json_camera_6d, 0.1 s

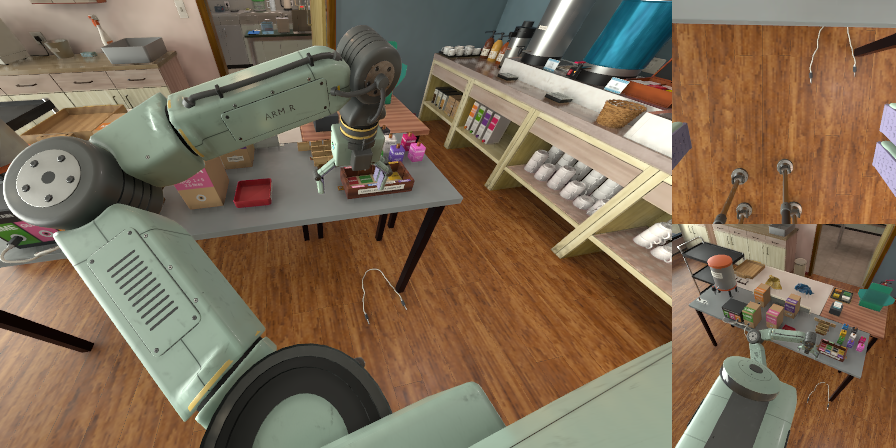R 32 -84 507, -4 51 86, 98 -15 13, 120. Base. Camera 1327, 0 -68 -74
{"arm": {"position": [0.032, -0.084, 0.507], "rotation": [-0.199, -0.849, 0.490, 0.979, -0.154, 0.131], "gripper": 0.120}, "base": [0.000, 0.000, 0.000]}

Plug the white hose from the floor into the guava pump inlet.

{"arm": {"position": [0.032, -0.084, 0.507], "rotation": [-0.199, -0.849, 0.489, 0.979, -0.154, 0.131], "gripper": 0.120}, "base": [-0.003, -0.031, 0.002]}
